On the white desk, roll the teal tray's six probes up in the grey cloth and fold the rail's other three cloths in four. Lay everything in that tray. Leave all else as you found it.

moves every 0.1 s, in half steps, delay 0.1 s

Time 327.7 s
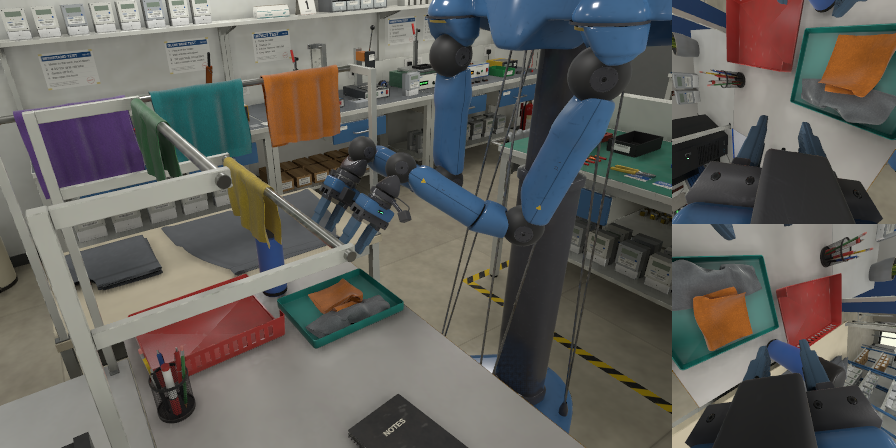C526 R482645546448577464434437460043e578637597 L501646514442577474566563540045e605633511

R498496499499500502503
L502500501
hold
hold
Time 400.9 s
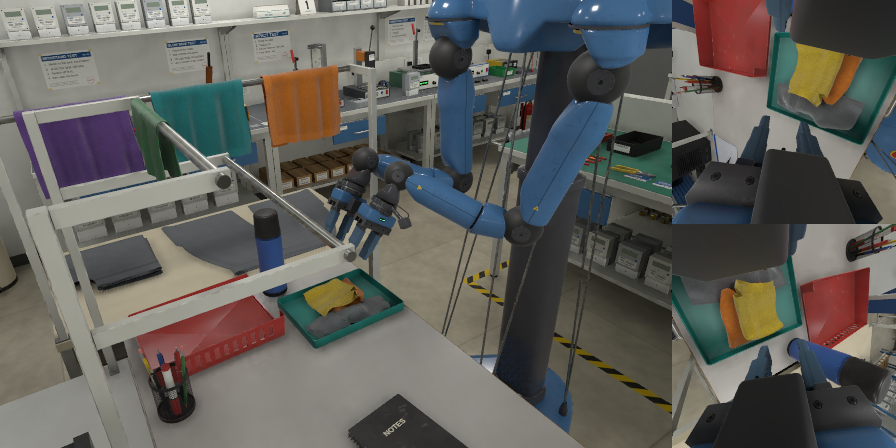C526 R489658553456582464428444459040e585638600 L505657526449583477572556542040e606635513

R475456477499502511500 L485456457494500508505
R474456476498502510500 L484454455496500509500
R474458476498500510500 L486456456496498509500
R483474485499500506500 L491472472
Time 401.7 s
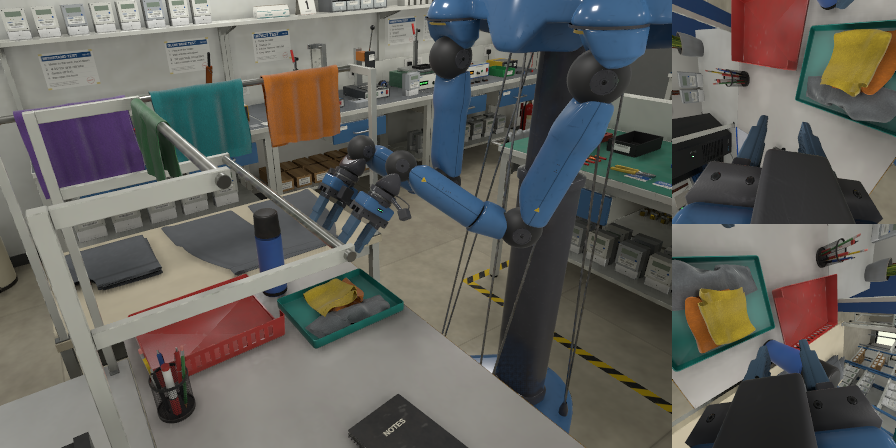C526 R481645546447577464434436460043e576639597 L501644513442577473566564540045e604634510

hold
hold
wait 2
L501500503
hold
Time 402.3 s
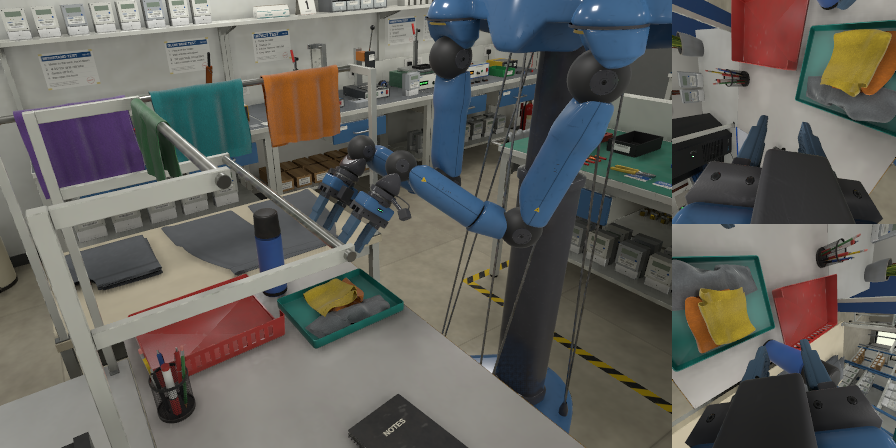C526 R481645546447577464434436460046e576639597 L501644513442577473566564540045e604634510

hold
hold
R500496500 L500496500
R500486500e500486500 L500486500e503486499
R500470500e502468501 L500470500e503470499
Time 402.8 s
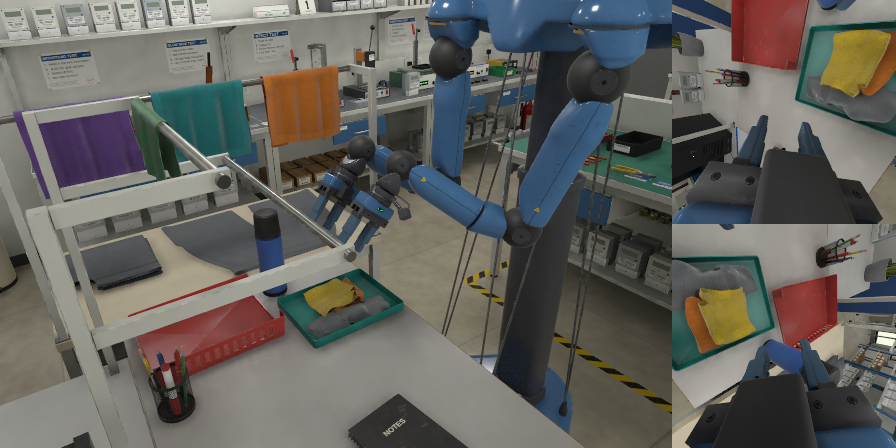C526 R481644546447577464434436460046e576639596 L501644513442577473566564540045e604634511

R502458501e500458500 L500456500e500458500
R502448501e496458498 L503448499e497458501
R500448500e495458497 L503448499e497458501
R500458500e498458499 L500456500e500458500
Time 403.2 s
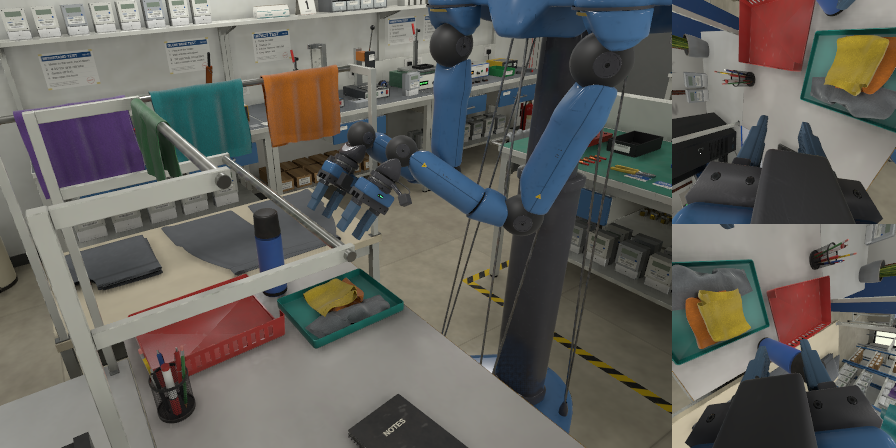C526 R481634546447577464435436460046e575631596 L501634513442577473566564540045e603626511

R500460500e500458500 L497460501e500458500
R500458500e500458500 L500458500e500458500
R500458500e500458500 L500458500e502458501
R502460501e502458501 L500460500e503460499
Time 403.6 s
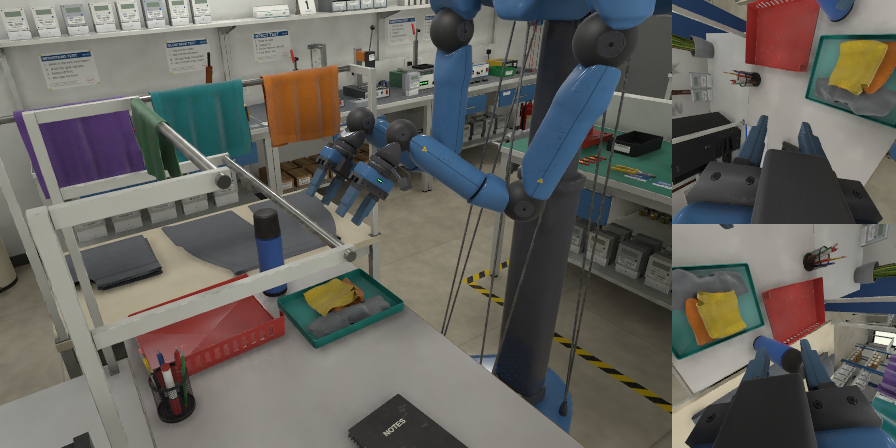C526 R481625546447577464434436460046e575621596 L501624513442577473566564540045e603617511

R502460501e502460501 L500460500e503460499
R500466500e504460502 L502466501e504462500
R500480500e505468503 L500480500e507470499
L500494500
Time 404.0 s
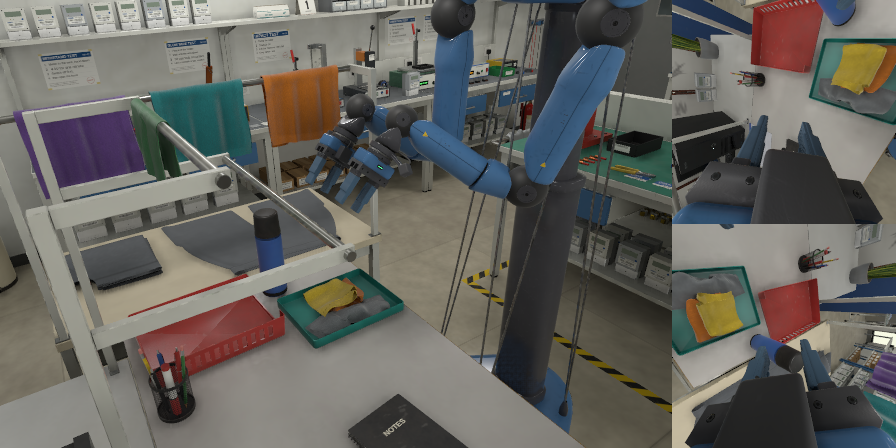C526 R481617546447577464434436460046e575612596 L501617513442577473566564540045e604608511

hold
hold
hold
hold
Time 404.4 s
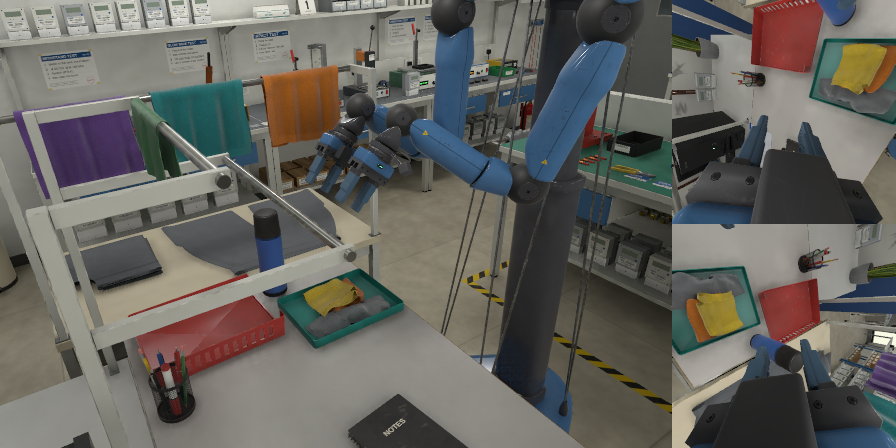C526 R481617546447577464434436460046e576611597 L501617513442577473566564540045e604607510

R497482496499500502500 L500482496498500504500
R496466494497500505500 L497466492499502506500
R494460493497502505500 L496460489499502506500
R492460494496502505503 L497460488497502505503
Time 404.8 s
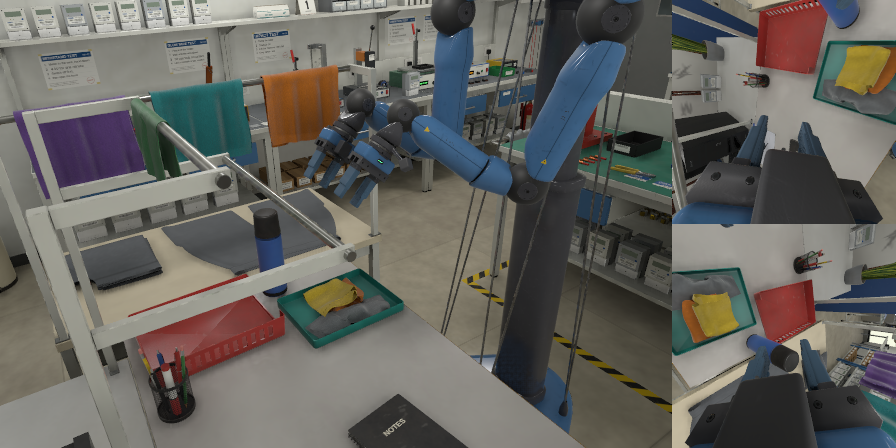C526 R481612545445575463436434461046e575611596 L500612512440575473564566539045e604606510

R490458493496500505500 L494458488497502507500
R488456492497500505500 L493458488498502508500
R489456490497500505500 L493458488499502506500
R489456490497500505500 L491456487497502505500
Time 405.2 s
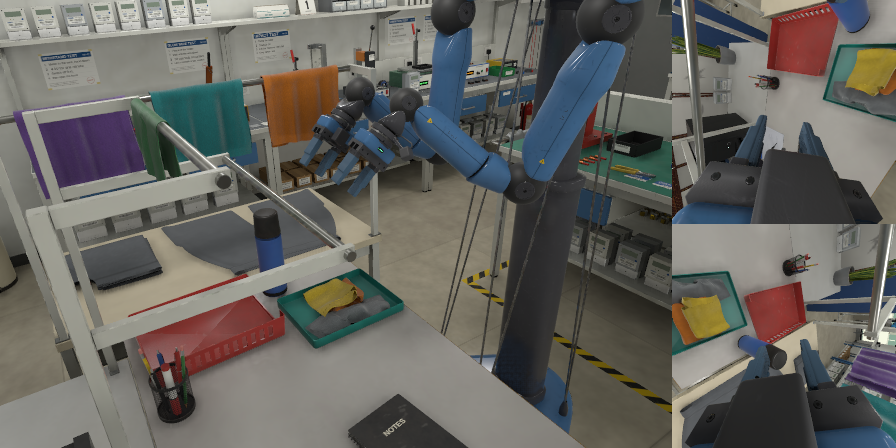C526 R478603543442572462438431463049e570610594 L499603510436571473562570537048e602606510

R489456490497502505500 L492456485497500505500
R487454490497502505500 L492456485499500506500
R487454490497500507500 L492454485498502508503
R486454491497500507503 L490452484497502507504
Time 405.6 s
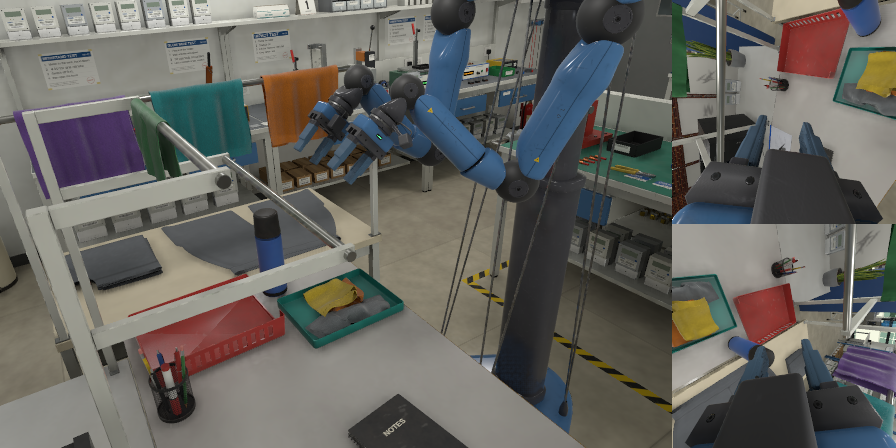C526 R476593541439569461441427465049e563610590 L497593506432568473559573536048e598605510

R485452490497500507500 L490450484498502508500
R484448488497502507500 L488450483498502508506
R484446488497502507500 L487448481498502508500
R482444487496500509504 L487446481497504507500
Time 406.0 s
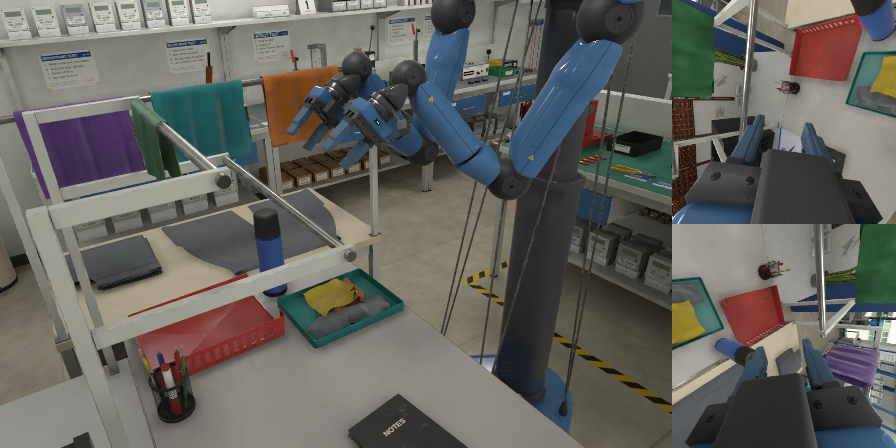C526 R473582539435564460445423467052e556608586 L495583503428563473555577533054e593603510

R480444486496500509500 L485444480497504507500
R480444486495500506500 L483444479498502508504
R480446486495500506500 L482444478498502508500
R478448485496502509504 L482446478498502510500
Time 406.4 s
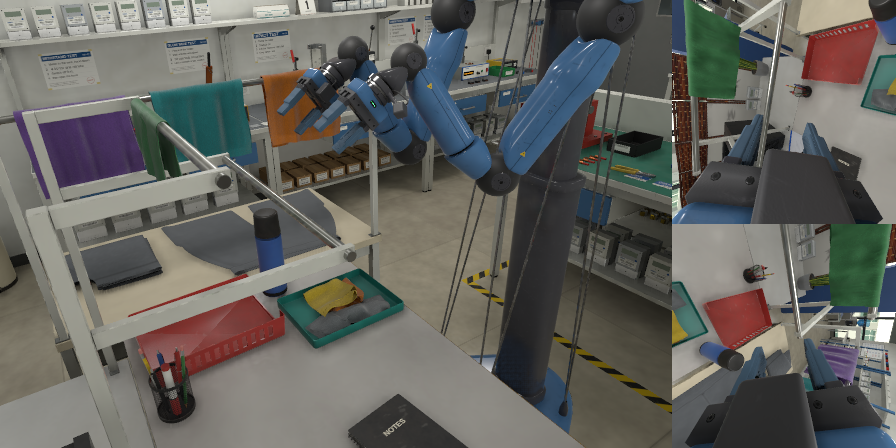C526 R468570536431559457449419470056e547605581 L491570498424559473551580531058e586599509

R476450484496502509500 L482448478498502510500
R475452483497500507500 L480452477498504508500
R474454485 L478454476
R472458484500500500500 L475458477502502501503
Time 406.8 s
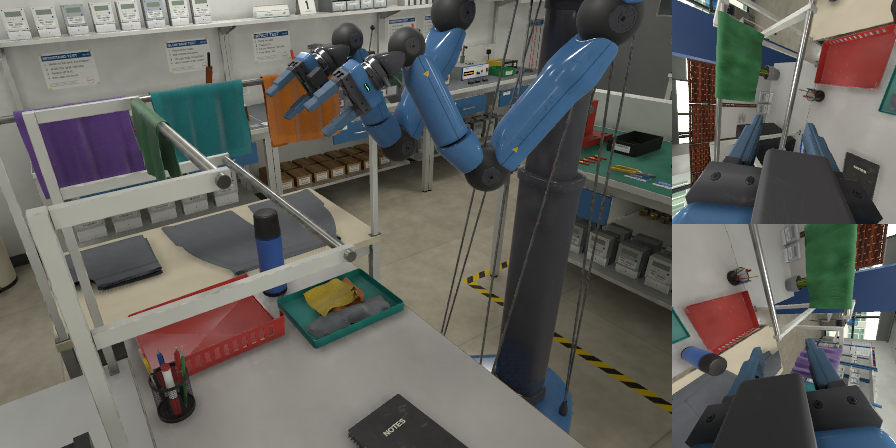C526 R463560533428554456454416473060e538600576 L487560493420554474547584528058e579595506

R468458483501500498500 L474458476503502499500
R467458480 L470456475504504497500
R466458479501500498500 L469456472
R466460479502500496500 L469458472503502499500
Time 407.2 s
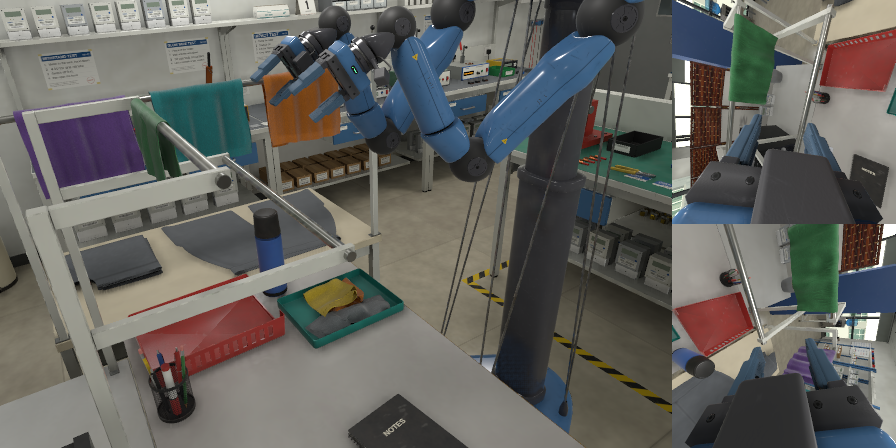C526 R456550529428555457453416472060e527592570 L480550488420555477548583529061e570588503

R465460477 L469462472503502499500
R465464477501500498500 L466464473503502499500
R462470477502500496500 L465468472503502499500
R461474479 L464474474503504499500
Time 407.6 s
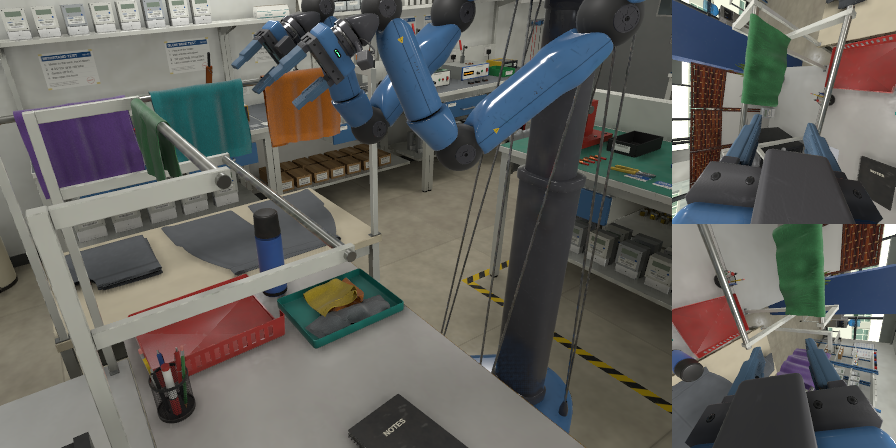C526 R448542523430557457451418471060e518583565 L473542481420556479550581530061e561579498

R462480477503500499500 L466482475503504499500
R464486478503500499500 L466488475504502497500
R464490478502500496500 L465494477
R464494478503500495500 L466498477503500499500
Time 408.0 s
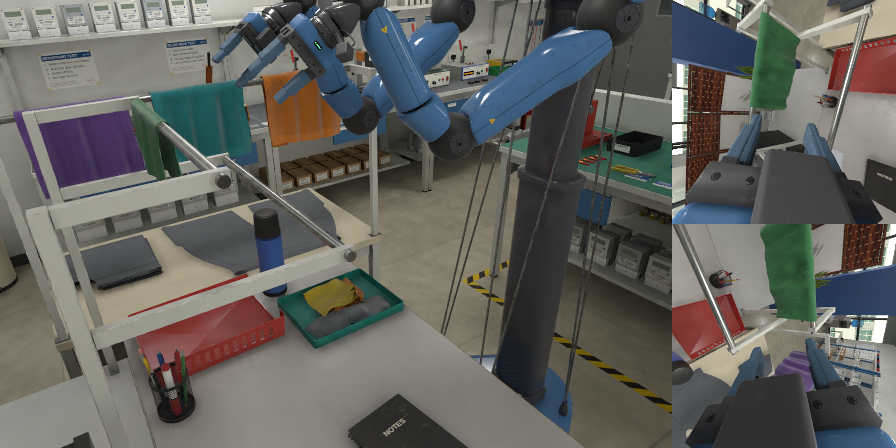C526 R439539518431559458449419469060e513576561 L465539476421558482552580531061e556572493

R466498479503500493500 L466500477504500497500
R466498479503500493500 L466500477502500496500
R464496478503500495500 L466500477502500496500
R464496478504500495500 L466498477
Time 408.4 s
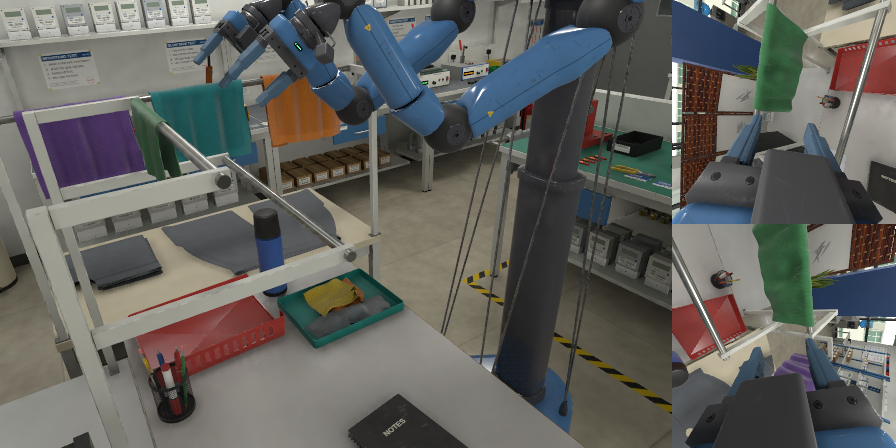C526 R431538514434564460445423467060e508568559 L457539471422561483554578532061e553566490

R464498478505500494500 L466498477502500496500
R464498478503500493500 L464498478502500496500
R464498478503500493500 L464500478502500496500
R464498478505500494500 L466500477
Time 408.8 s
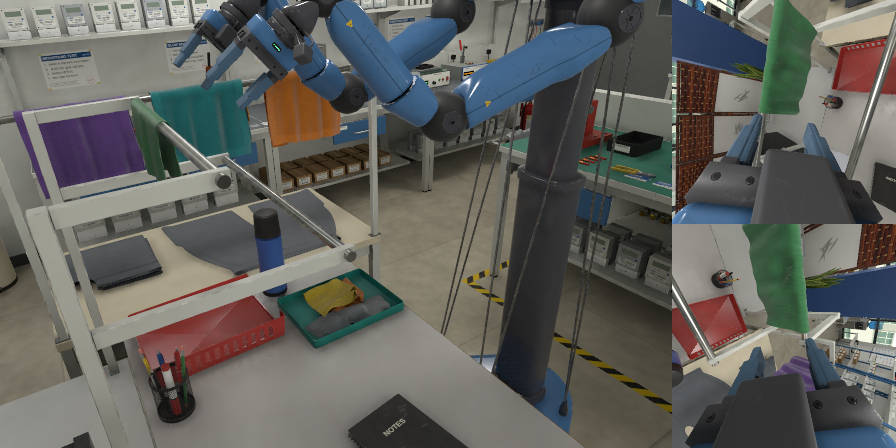C526 R423538509438569462441427465060e504560556 L449539466424563484556576533061e550559487

R464498478504500495500 L466498477503500499500
R464498478503500495500 L466500477504500497500
R464498478503500495500 L466500479502500496500
R462498477503500493500 L466500479502500496500
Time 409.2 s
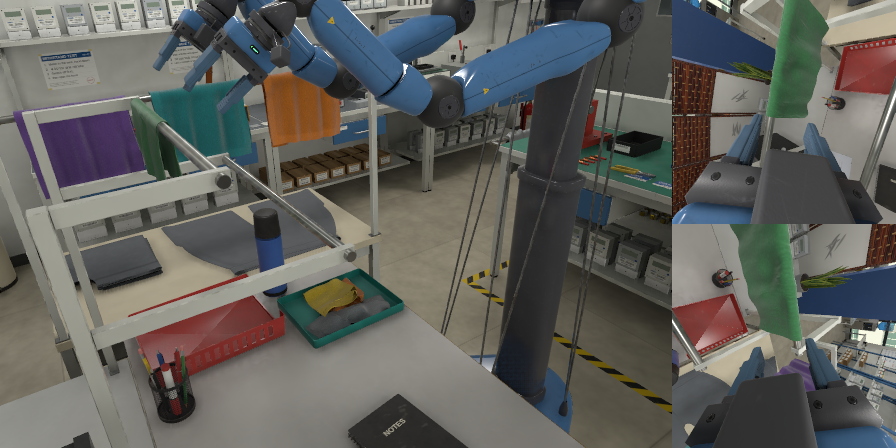C526 R414538504442573464437432463060e501550554 L441539460425565486558574535061e547551484

R462498477503500493500 L464498478
R466498479504500495500 L466498479501500498500
R479500488 L479498488501500498500
R495498496500500500500 L495498496
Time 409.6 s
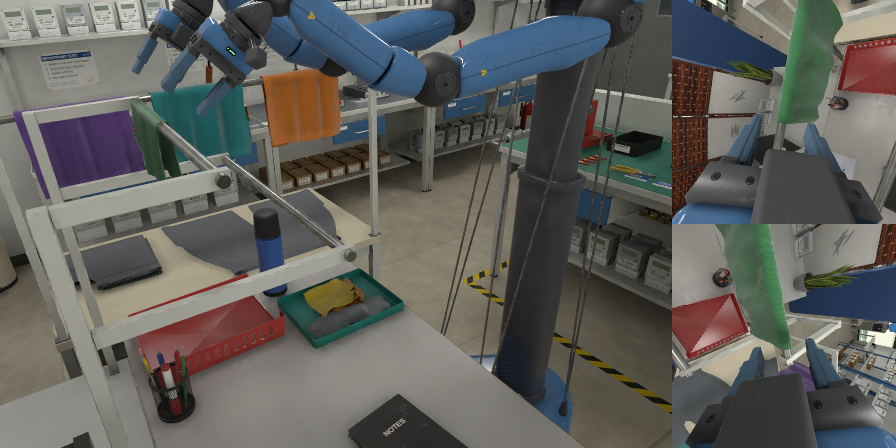C526 R406538499445577467434436460060e498537552 L433539456427567486559572536061e544541482

R502498501
hold
hold
hold
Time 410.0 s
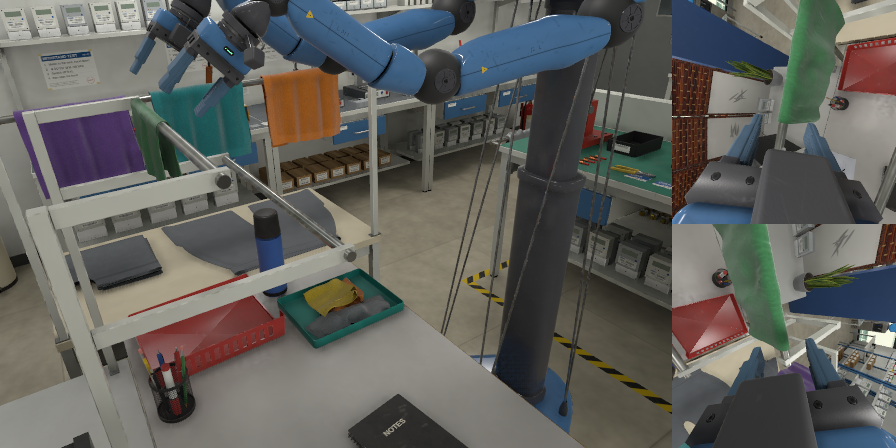C526 R406538499445576466434436461060e497535552 L434539456427567486559572536061e544539481

R495508497 L493508501500500500497
R489518495500502500497 L484516501500500500496
R489520495 L481518502
R489518495500500500500 L484516501
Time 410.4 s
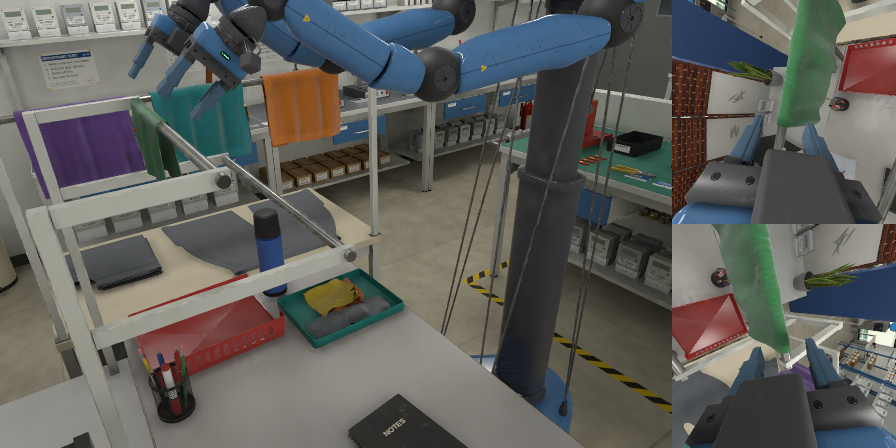C526 R405541498445577467434436461060e497535552 L431542456427567486559572536057e544538481

R491516496 L486514502
R491514496500500500497 L487512500
R491514496 L487512498
R492512494 L487512498500500500497
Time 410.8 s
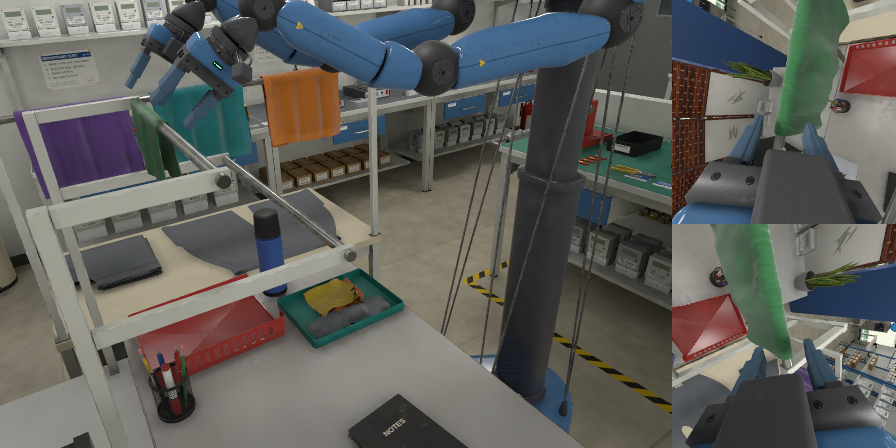C526 R402544497445577467434436461055e497534552 L428545456427567486559572536057e543536482

R494512495 L487510498
R492514494 L489510499
R491514496 L489510499
R493510497 L488508497
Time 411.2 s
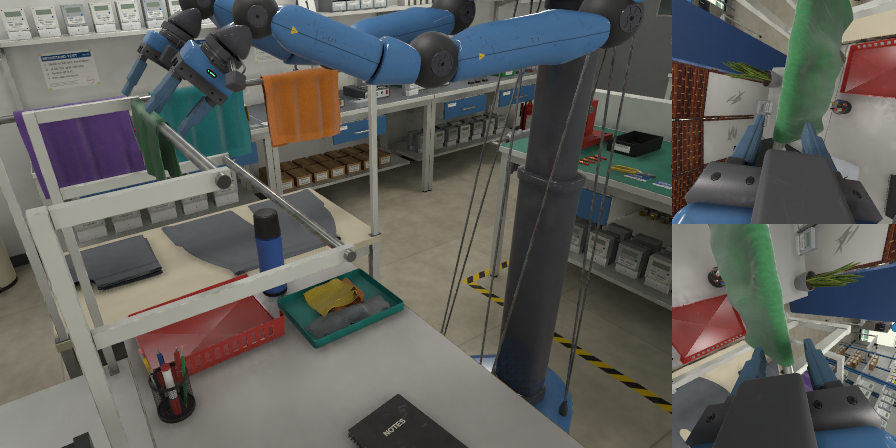C526 R400548495445577467434436461055e497533552 L425548456427567486560572536054e542532482

R493508497 L490506498
R494508495 L493508497
R497504496 L496504498
hold
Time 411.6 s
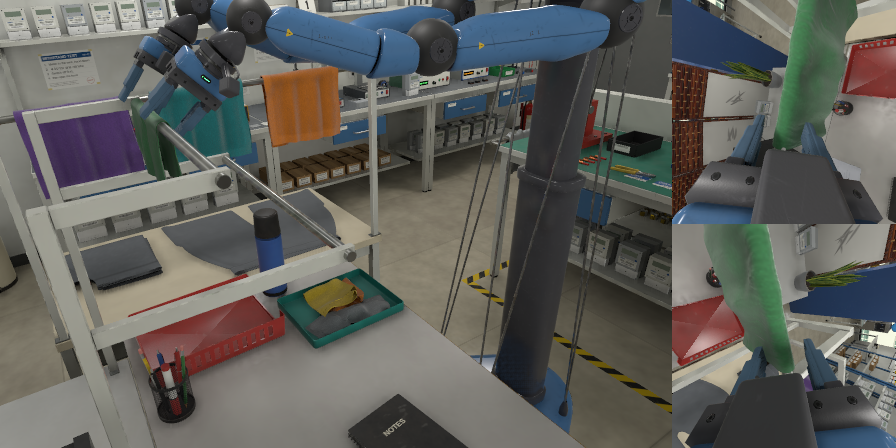C526 R398550495445577467434436461055e497530552 L423550455427567486559572536054e542527482

hold
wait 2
R499500502502500501496 L500498500501498498496
hold
hold
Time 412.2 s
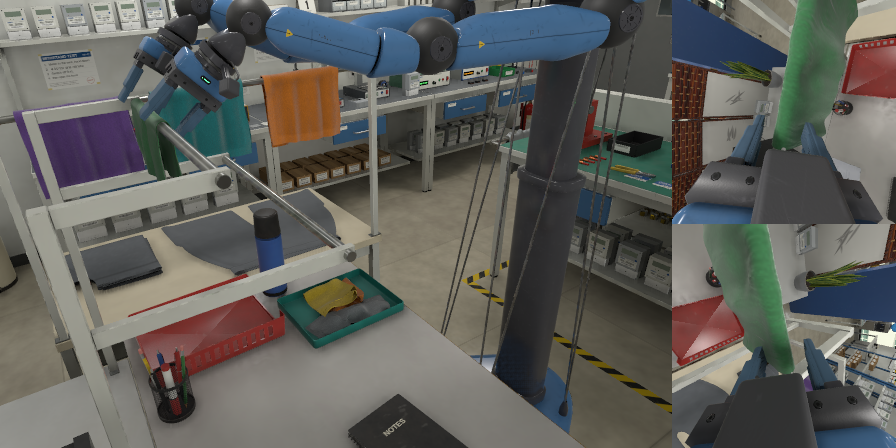C526 R398550495445577467434436461055e497530552 L423550455427567486560572536054e542525482

hold
R502498501500498500496
L502498501500500500496
R502498501500500500496
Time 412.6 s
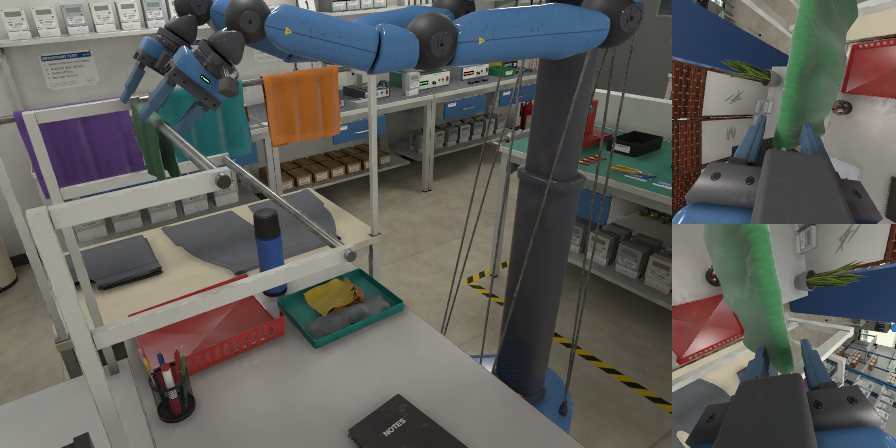C526 R398550495445577467435436460047e497530552 L423550455428568486560571536050e542524482

L500500500500500500496
R500500500500500500496 L500500500
R500500500 L500498500499500502496
R500498500500500500496
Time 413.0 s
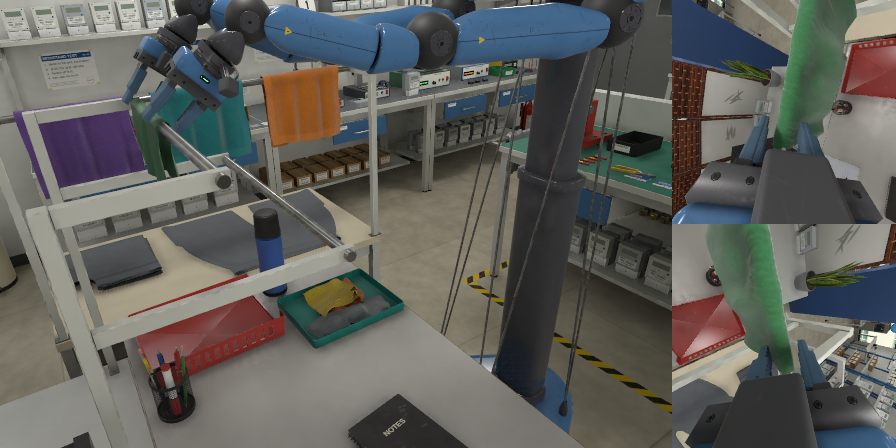C526 R398550495445577467434436460039e497530552 L422550455428568486560571536042e542524482

L502500501500500500496
R502498501500500500496
L502500501500500500496
R502500501500500500496
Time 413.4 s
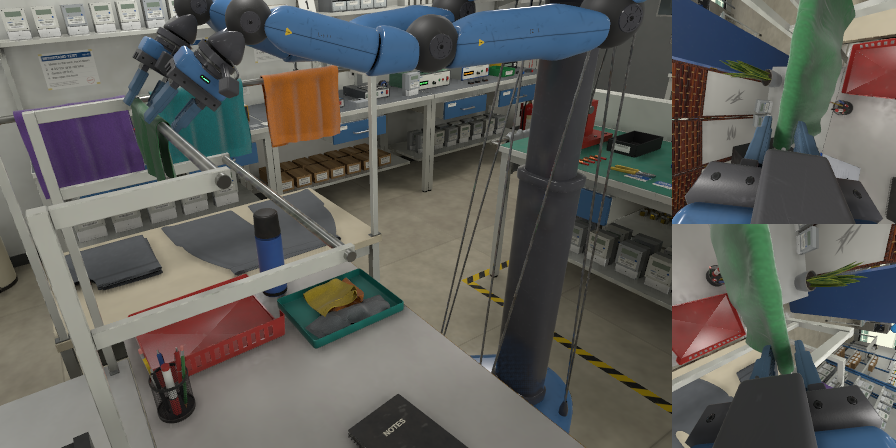C526 R398550495445577467434436460031e497529552 L422550455427567486559572536034e542525482

L500498500500500500496
R500498500500500500496
R500498500 L502498501500500500496
R500498500500500500496 L502500501
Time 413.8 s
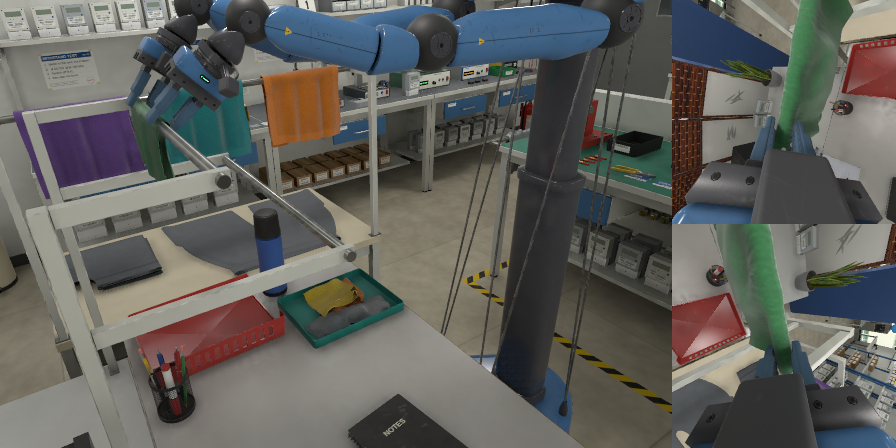C526 R398550495445577467434436460023e497529552 L422549455427567486559572536026e542524482

L500498500500500500496
hold
hold
R500498500499500502496
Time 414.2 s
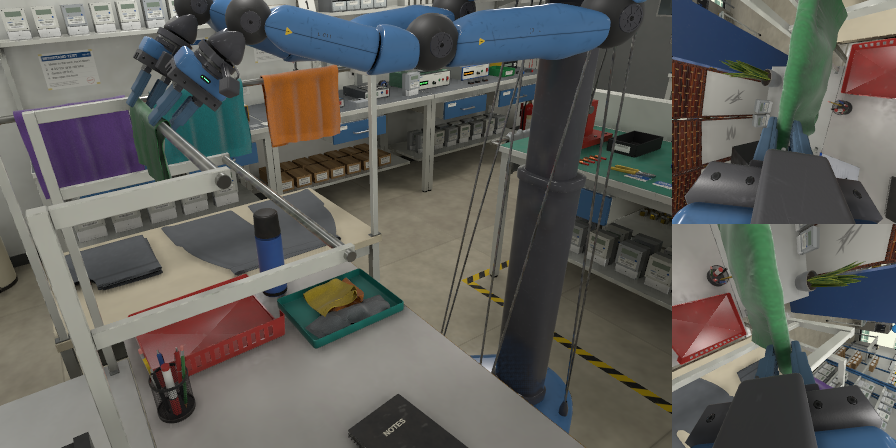C526 R398550495445577467434436460022e497529552 L423550455428568486560572536021e542524482

L500498500500500500496
hold
hold
hold
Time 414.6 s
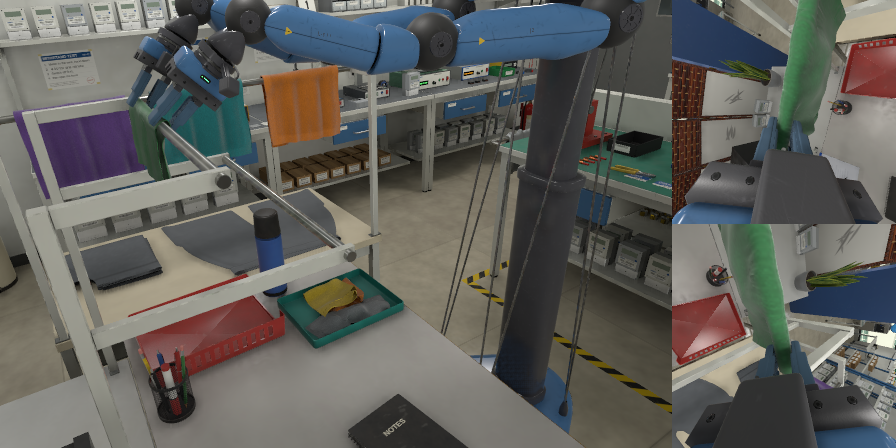C526 R398550495445577467434436460022e497530552 L423550455428568486560571536021e542524482

R500496500 L502496501
hold
R502494501 L502496501
L504494500
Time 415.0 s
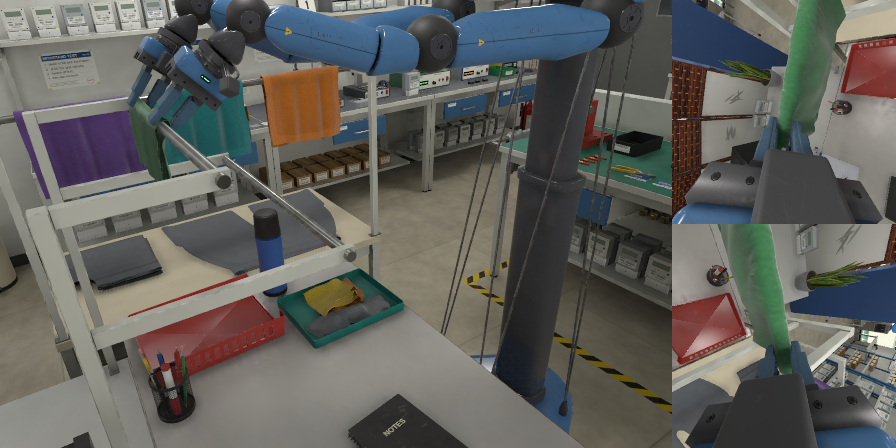C526 R398550495445577467434436460022e497530552 L423550455428568486560571536021e542525482

R502492501
R504492502 L506492501
R504492502
R504490502499500502506 L506492501499500502500
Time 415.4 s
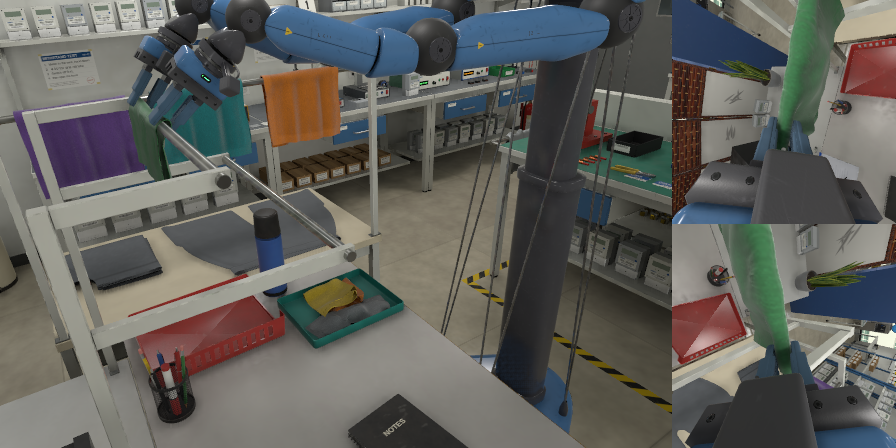C526 R399549495445577467434436460021e497531552 L423549455428568486560571536021e542527482

R505490503 L506492501
R505488503 L506492501
R505488503 L508490502
R505488503 L508490502
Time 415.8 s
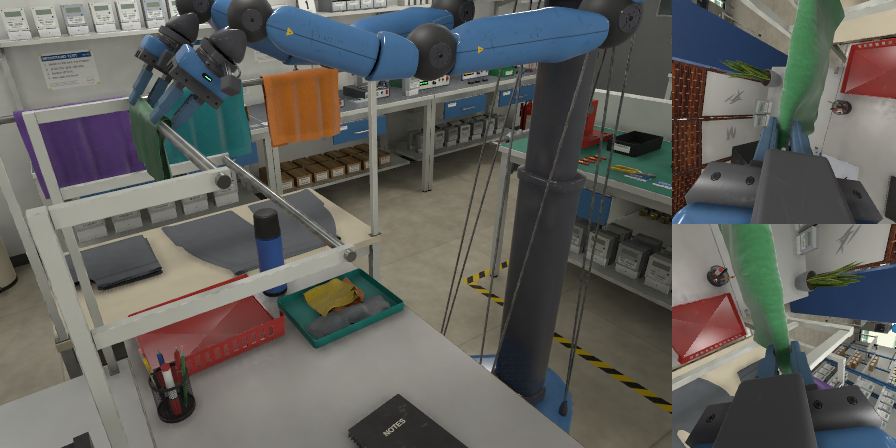C526 R399549495445577467434436460021e497532552 L423549455428568486560571536021e542529482

R507486503 L508490502
L508490502
R506488501 L508490502
R504492500499500502506 L506492501
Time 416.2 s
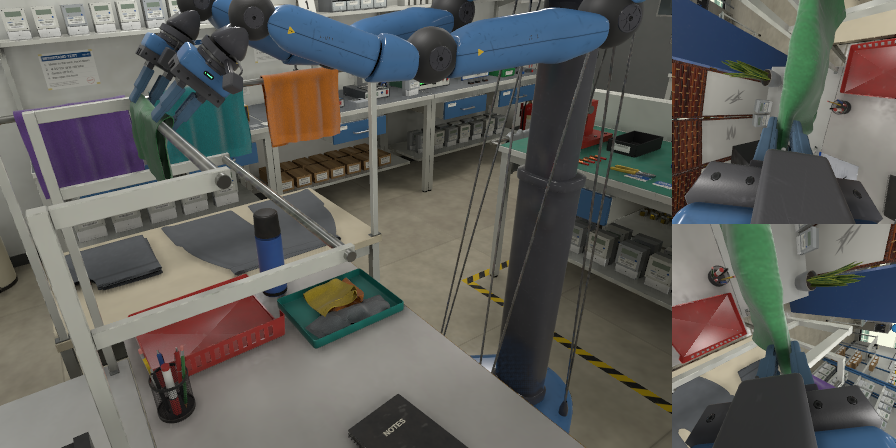C526 R400548496445577467434436460020e497532552 L424548456428568486560571536020e542530482

R503500499500500500506 L503500499500500500496
R500504500 L501504498
R500500500 L501500498
R503496504501500498497 L504496502
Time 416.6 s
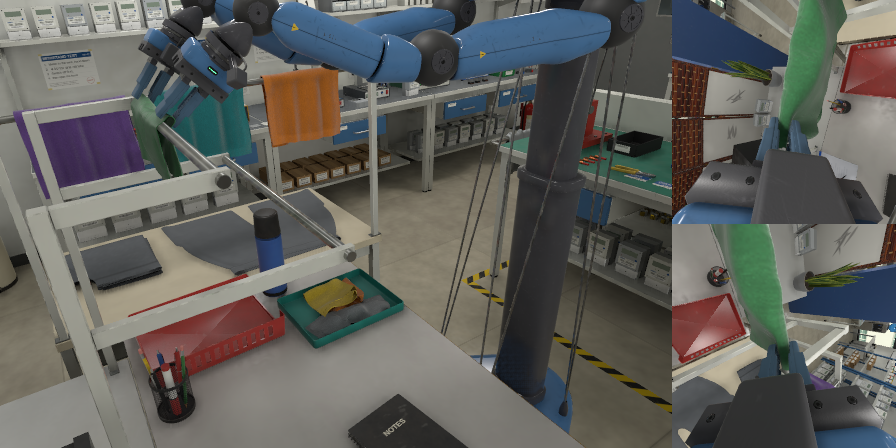C526 R401546496445576467435435460013e497533552 L426547456427567486559572536017e542531482

L507494503
R504498502500500500497 L504498502500500500497
hold
R500500500 L500500500500500500497
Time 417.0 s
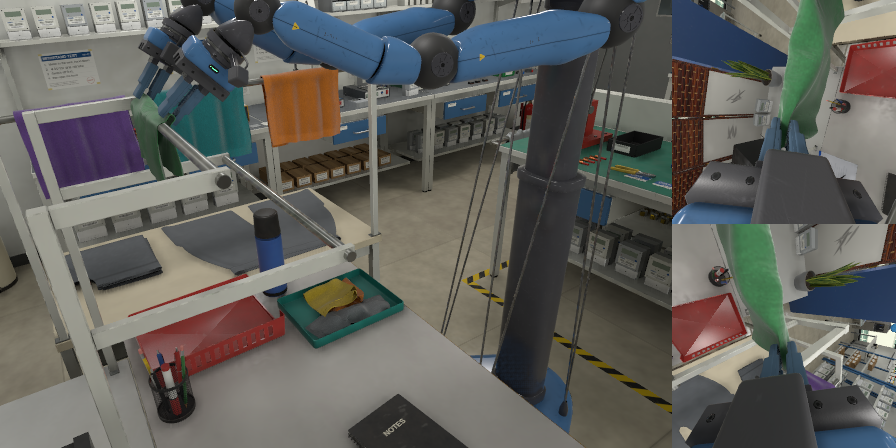C526 R401546496445577467434436460012e497533552 L426546456427567486560572536013e542532482

hold
hold
hold
hold
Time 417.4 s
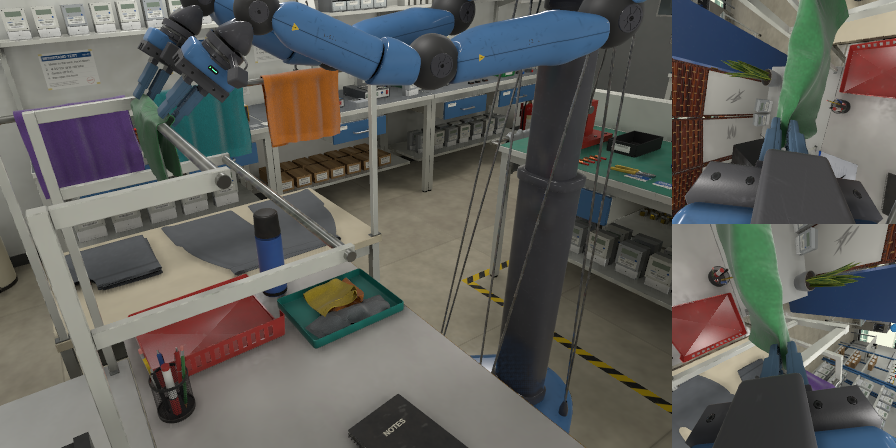C526 R401546496445577467434436460012e497533552 L426546456428567486560572537012e542533482

hold
R502498501
R503498499 L500498500
hold
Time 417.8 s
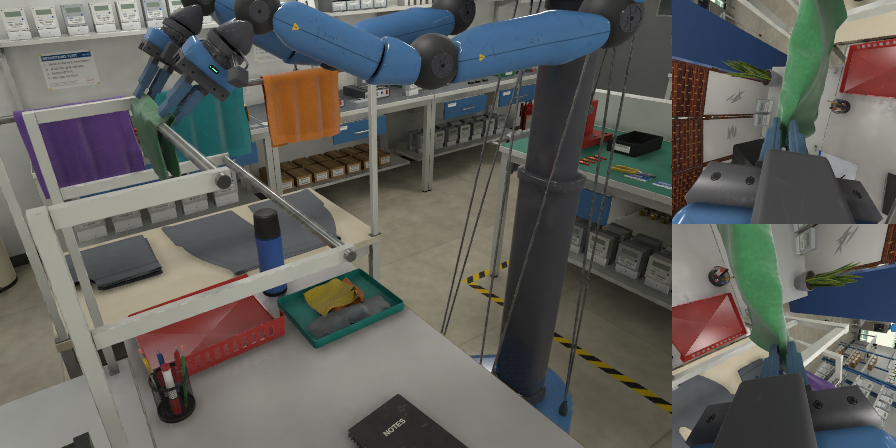C526 R401546496445577467434436460012e497533552 L426546456427567486560572536012e542533482

L502498501
hold
hold
hold
